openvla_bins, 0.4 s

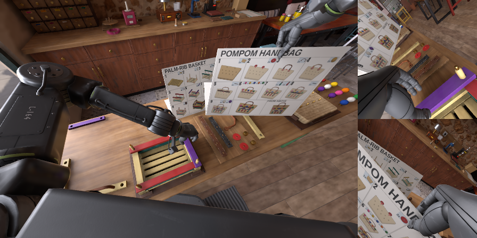R 339 -223 405, 1 67 74, -14 -73 67, 0, tips 11 31 104, 16 42 105, 3 40 103, -10 40 101, -22 39 91. L 40 96 518, 0 59 80, -92 31 -23, 34, tips 13 -16 105, 18 -63 106, 3 -62 105, -11 -62 102, -23 -61 92. Base. Camera 604, 0 -60 -80

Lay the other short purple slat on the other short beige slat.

128 128 128 128 128 128 0 128 128 128 128 128 128 128 128 128 128 128 128 128 128 128 47 101 135 129 100 90 120 128 128 128 128 128 128 128 127 128 128 128 128 128 128 128 128 128 128
